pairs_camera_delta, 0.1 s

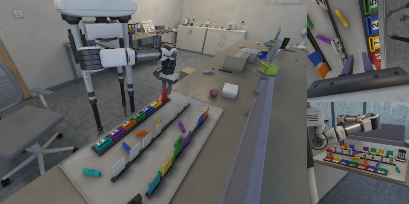R 76 -60 821, -2 83 56, -79 -36 50, 26. Base. Camera 567, 2 -83 -56

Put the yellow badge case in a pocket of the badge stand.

position x=-2 y=+32 z=-45 rotation rx=-0.1 ry=+0.0 rz=+0.0 | base forward=+0 left=+0 turn_left=+0.0
